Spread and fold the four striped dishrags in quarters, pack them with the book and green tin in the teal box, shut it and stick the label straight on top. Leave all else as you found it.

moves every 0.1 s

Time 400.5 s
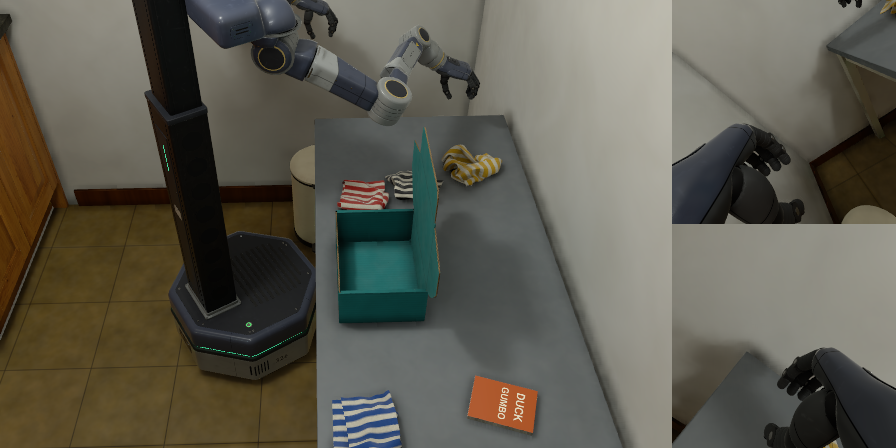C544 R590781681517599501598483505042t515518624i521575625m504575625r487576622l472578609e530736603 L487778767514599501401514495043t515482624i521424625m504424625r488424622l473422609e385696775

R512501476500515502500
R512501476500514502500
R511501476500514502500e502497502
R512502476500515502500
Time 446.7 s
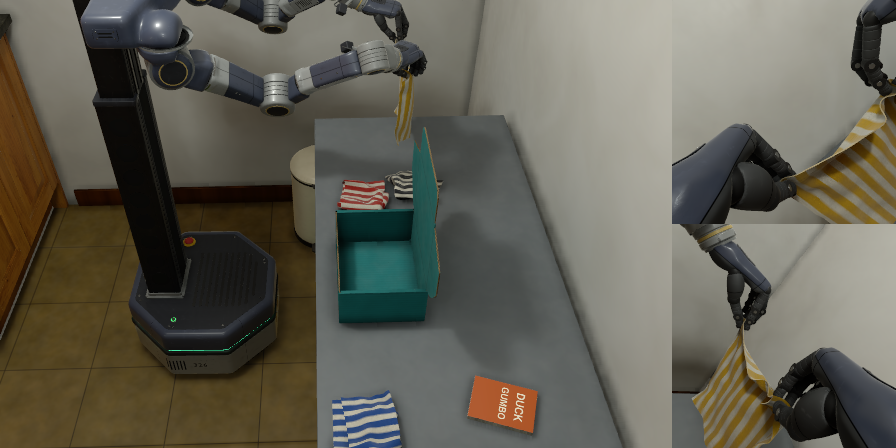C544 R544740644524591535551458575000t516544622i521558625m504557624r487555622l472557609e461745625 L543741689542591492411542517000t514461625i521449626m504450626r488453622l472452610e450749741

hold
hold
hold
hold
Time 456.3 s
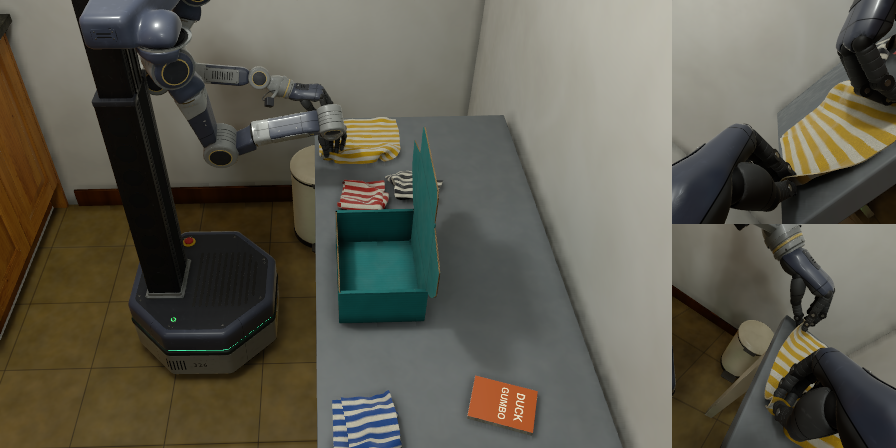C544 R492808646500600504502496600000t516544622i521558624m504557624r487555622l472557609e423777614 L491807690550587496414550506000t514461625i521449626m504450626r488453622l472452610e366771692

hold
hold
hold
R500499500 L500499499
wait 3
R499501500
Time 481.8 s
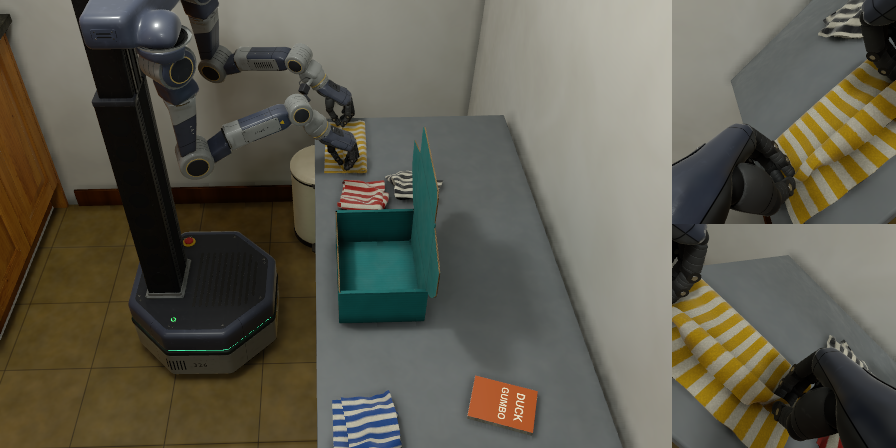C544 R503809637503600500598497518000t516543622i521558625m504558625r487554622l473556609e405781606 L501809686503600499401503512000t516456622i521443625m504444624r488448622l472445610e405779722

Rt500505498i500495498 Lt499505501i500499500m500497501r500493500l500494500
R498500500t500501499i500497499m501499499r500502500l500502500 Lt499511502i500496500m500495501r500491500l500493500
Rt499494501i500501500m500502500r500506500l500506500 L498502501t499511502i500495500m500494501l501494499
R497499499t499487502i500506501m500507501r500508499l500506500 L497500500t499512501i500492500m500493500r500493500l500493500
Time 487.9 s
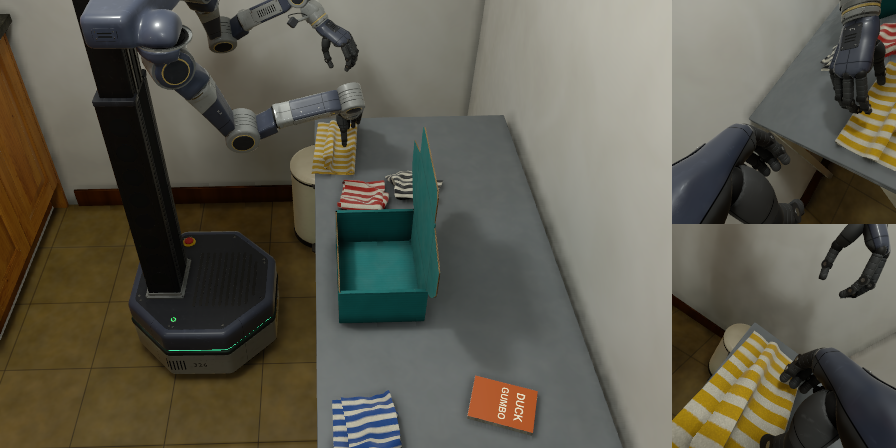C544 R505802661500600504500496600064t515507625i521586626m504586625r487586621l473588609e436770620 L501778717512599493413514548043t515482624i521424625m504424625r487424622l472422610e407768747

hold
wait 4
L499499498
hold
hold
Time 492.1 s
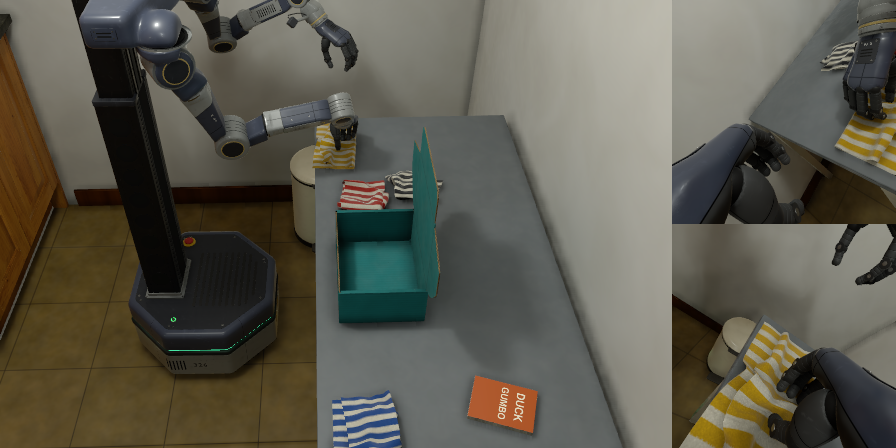C544 R501810661501600503507497600028t516528623i521571625m504571624r487568622l472570609e429773618 L501778717512599494413514548043t515482624i521424625m504424625r487424622l472422610e407768747

Rt500508499i500495499m500498500
Rt500509498i500494499
Rt501509498i500494499m500498500
Rt501506499m500497500r500498500l500498500
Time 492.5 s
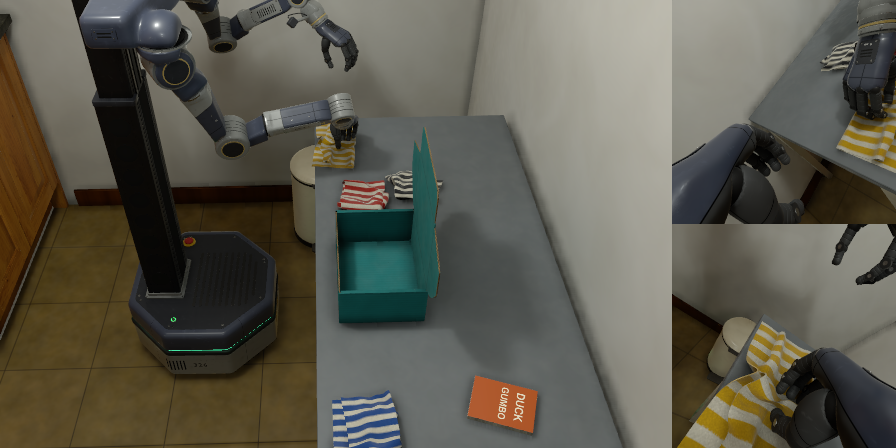C544 R501810661501600503507497600017t516536621i521567624m504569624r487567621l472569609e429773618 L501778717512599494413514548043t515482624i521424625m504424625r487424622l472422610e407768747

Ri500496500
Rt500503500i500496500m500498500r500498500l500497500
R498504497t500503500i500496500m500498500r500498500
R499505497i500495499m500497500r500497500l501498500
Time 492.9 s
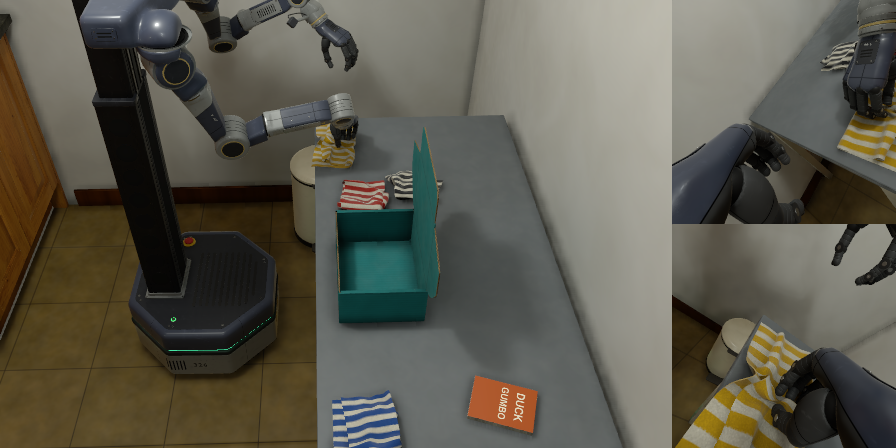C544 R501810661501600504507496600011t516540621i521564624m504566624r487564621l472566609e429774618 L501778717512599494413514548043t515482624i521424625m504424625r487424622l472422610e407768747

Rt500503499l501498500
Rt500503499i500495499m500497500r500498500l500497500
Rt500503499r500498500
Ri500496500
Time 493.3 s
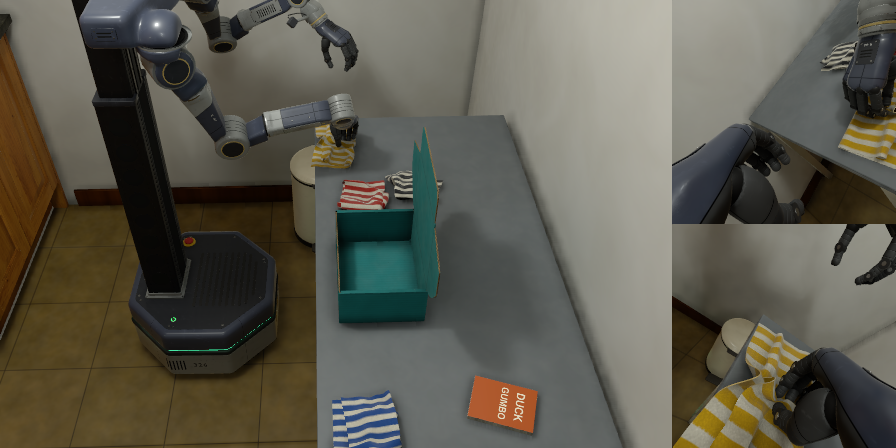C544 R501810661501600504507496600005t516542621i521561624m504563624r487561621l472563609e429773618 L501778717512599493413514548043t515482624i521424625m504424625r487424622l472422610e407768747

Rt500503500m500499500l500499500
R498505497i500497500m500499500r500499500
Ri500496499m500498500r500498500l500499500
Rt500503499m500498500l500498500
Ri500496499m500498500r500498500
hold
Ri499496499
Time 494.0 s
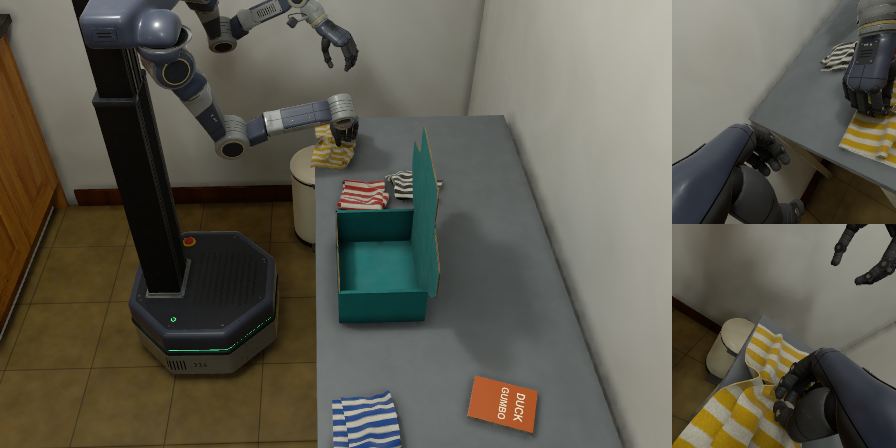C544 R501810661501600504507496600001t515544621i521559624m504560624r487558621l472560609e429773618 L501778717512599493413514548043t515482624i521424625m504424625r487424622l472422610e407768747

Rm500499500l500499500
Rt501503499
R499500499500500500500r500499500
R499500498499500500500m500499500
R499499498i500496499
R499495498
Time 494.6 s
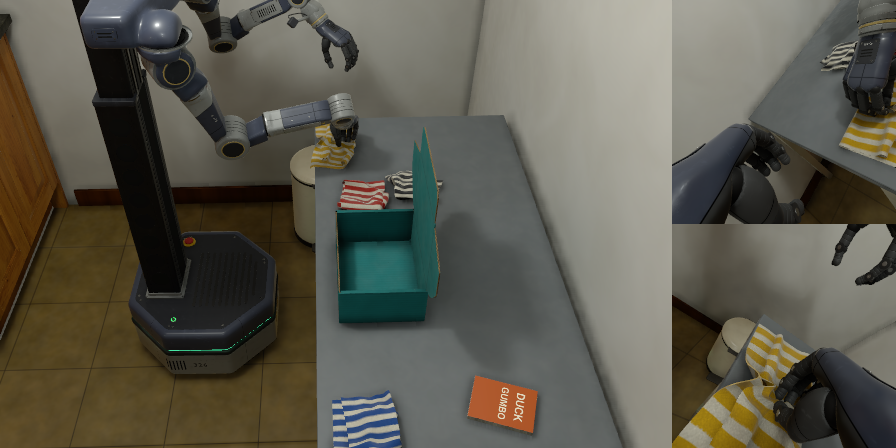C544 R501810661501600503507497600000t515544621i520559624m504560624r487557621l472559609e429774618 L501778717512599494413514548043t515482624i521424625m504424625r487424622l472422610e407768747

R500491499500499500500t501504499m500499500
R501488499i500496499
R501488499r500499500l500499500
R501488499500500501500i500495499m500499500
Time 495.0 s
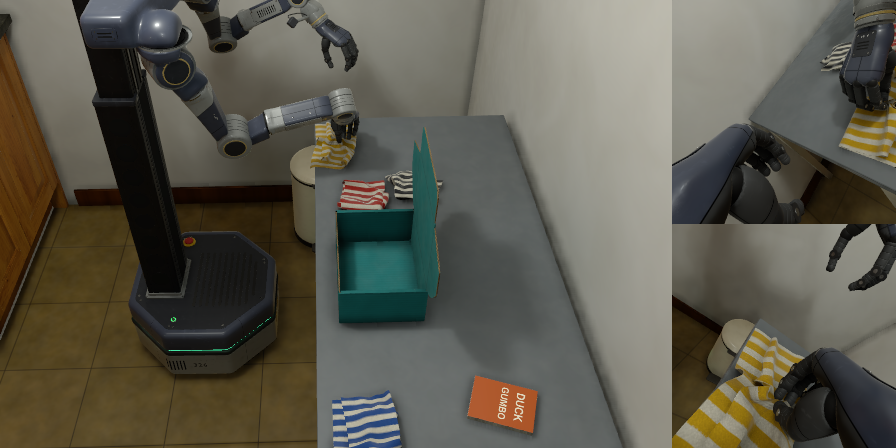C544 R501806660501600503506497600000t516544621i521558624m504559624r487557621l472559609e430773618 L501778717512599494413514548043t515482624i521424625m504424625r487424622l472422610e407768747

R500489499t501505499
R500489500t501505498m500499500r500499500l501499500
R500488500499499500500t501506498m500498500
R501488499i500494499r500499500l500499500
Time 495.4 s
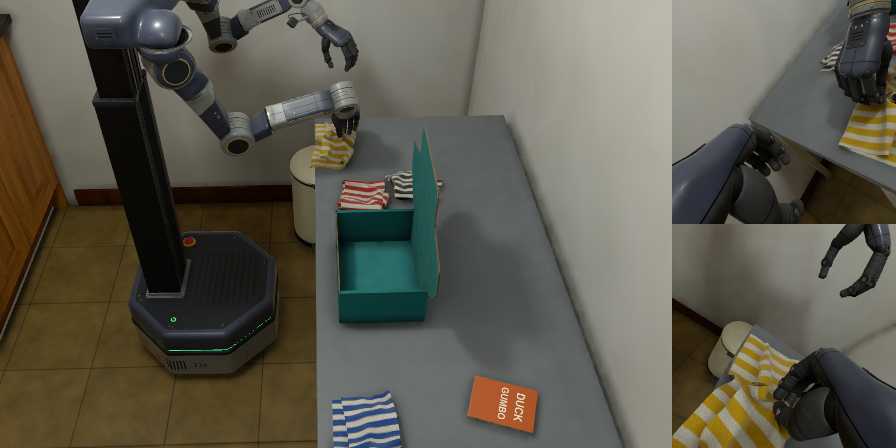C544 R502801661500600503505497600000t516544622i521558625m504558624r487556621l473558609e432772619 L501778717512599494413514548043t515482624i521424625m504424625r487424622l472422610e407768747

R501489499l500499500
R500490499r500499500l500499500
R500491499t501507498i499494498m500498500r500498500l500498500
R500493499
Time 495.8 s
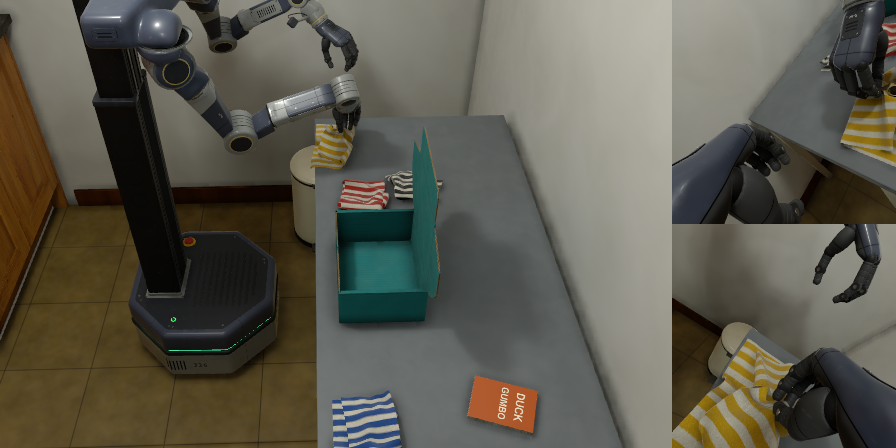C544 R502796661500600502505498600000t516543622i521557625m504557624r487554622l472556609e434770620 L501778717512599493413514548043t515482624i521424625m504424625r487424622l472422610e407768747

R499496499t501508497m500498499
R499498499i500493498m501497499r500499500l500499500
hold
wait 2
Rt501509497i499493497
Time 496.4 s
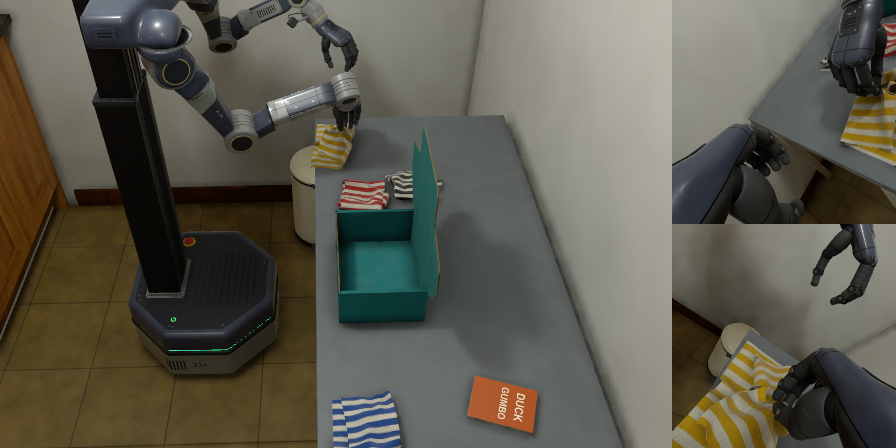C544 R502795661500600502505498600000t516543622i521557625m505556625r487553621l472555609e435770620 L501778717512599494413514548043t515482624i521424625m504424625r487424622l472422610e407768747

R499502500
R499505501
R498508502501499500500
R497510502
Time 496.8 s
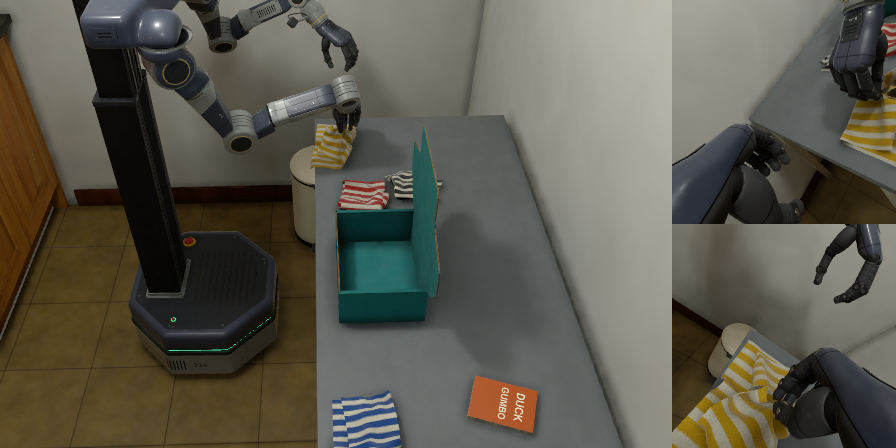C544 R502798662500600503504497600000t516544622i521558625m505557625r487553621l472555609e434771620 L501778717512599494413514548043t515482624i521424625m504424625r487424622l472422610e407768747

R498511502
R498509502501500499500
R498507502t501507498
R498504501t500501500i500496499m500499500r500503500l500503500
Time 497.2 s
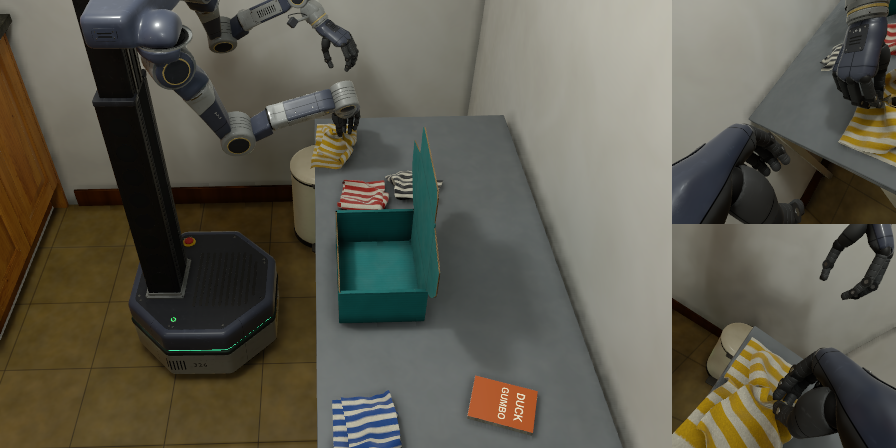C544 R502802663500600504504496600000t516544623i521558625m505557625r487553621l472555609e432772620 L501778717512599494413514548043t515482624i521424625m504424625r487424622l472422610e407768747

R498503500t500490502i500503500m499505500r500509500l499509500
R498502500t500487502i500505500m499506500l500509500
R498502500t500486501i500508500m500507500r500509500l500508500
R499502499t500489500i500507500m500507500r500508500l501508500
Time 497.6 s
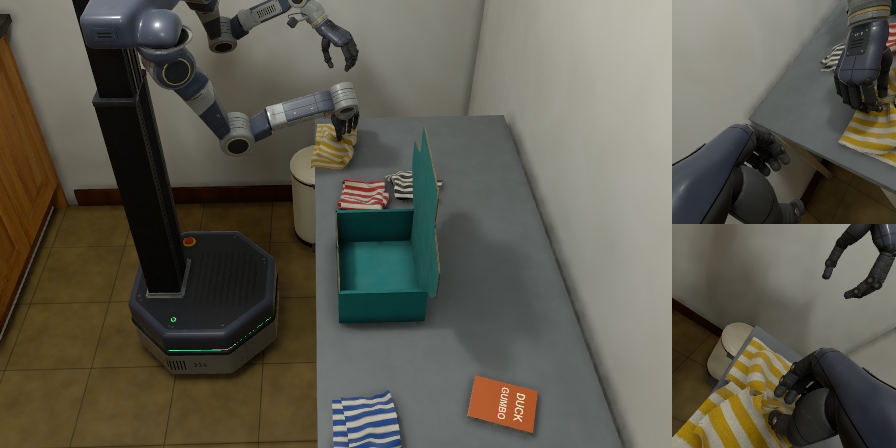C544 R501803663500600504504496600018t515531624i521564625m504563625r487563621l472565609e432772619 L501778717512599494413514548043t515482624i521424625m504424625r487424622l472422610e407768747

R499502499i500505500
R498501499t500493500i500507500m500507500r500507500l500508500
R498501499t500494500i500506500m500507500r500507500l500507500
R498501499t500492500i500508500m500508500r500508500l500508500
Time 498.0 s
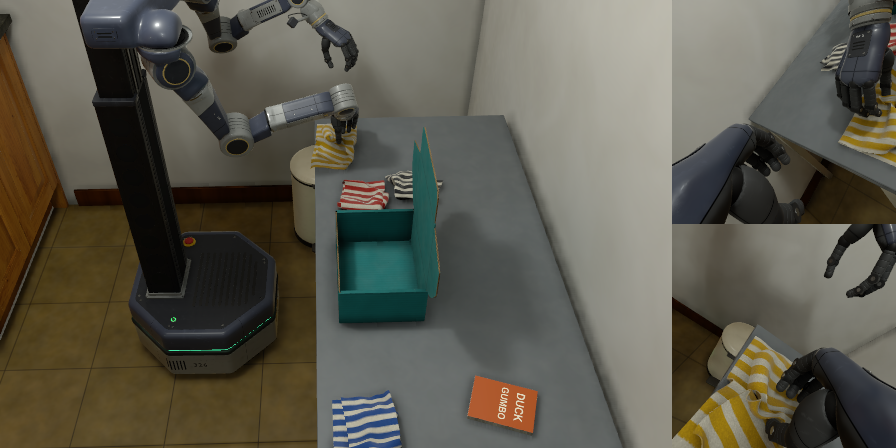C544 R501804663500600504504496600035t515522624i521572625m504572625r487572621l472575609e431772619 L501778717512599494413514548043t515482624i521424625m504424625r487424622l472422610e407768747

R498502499
hold
R499502499
R499504499
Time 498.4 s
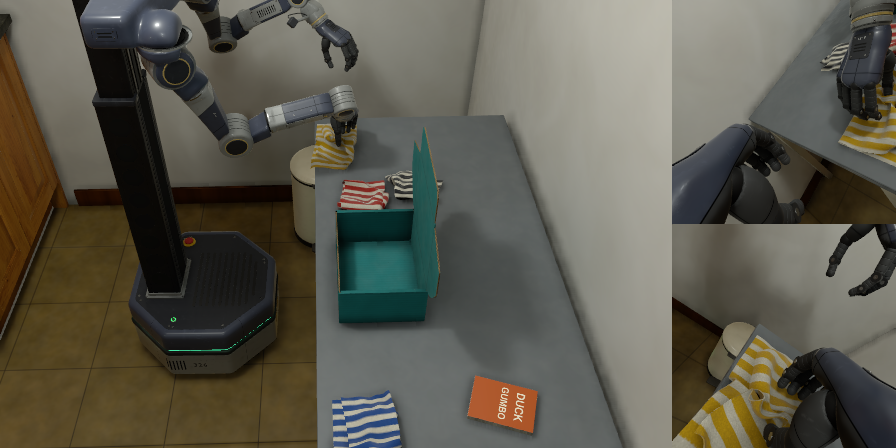C544 R501806663500600504504496600043t515518624i521576625m504576625r487576621l472578609e431772619 L501778717512599494413514548043t515482624i521424625m504424625r487424622l472422610e407768747

R499505499
R499506499
R499506499
R499505499
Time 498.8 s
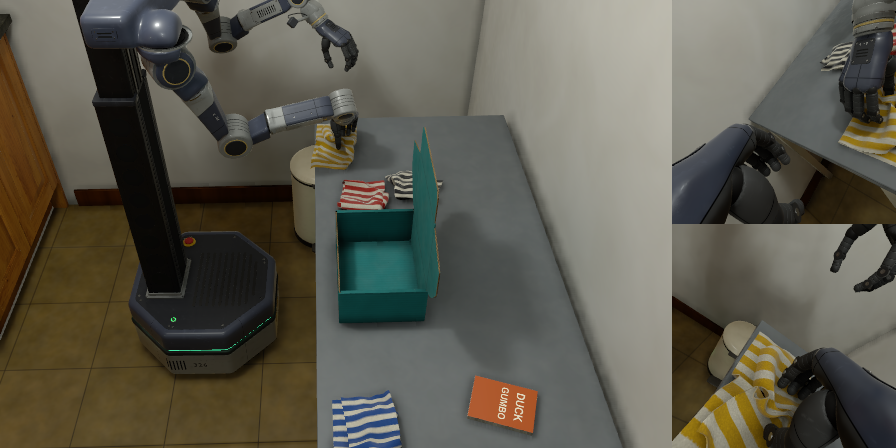C544 R501808663500600504504496600043t515518624i521576625m504576625r487576621l472579609e430773618 L501778717512599494413514548043t515482624i521424625m504424625r487424622l472422610e407768747

R499503499
R499502499
hold
hold
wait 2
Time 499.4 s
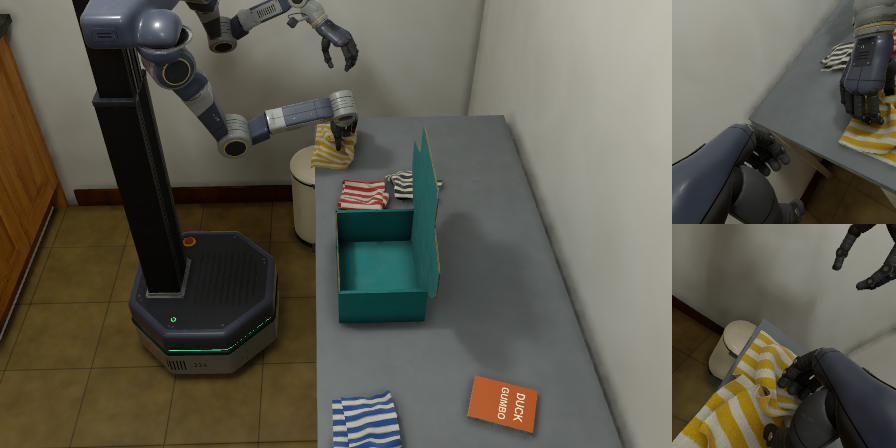C544 R501809663500600504504496600043t515518624i521576625m504576625r487576621l472579609e430773618 L501778717512599494413514548043t515482624i521424625m504424625r487424622l472422610e407768747

R499500499499501500500
Rt500497500i500503500m500503500r500503500l500503500
R499500498
R499500497t500495500i500504500m500504500r500504500l500504500
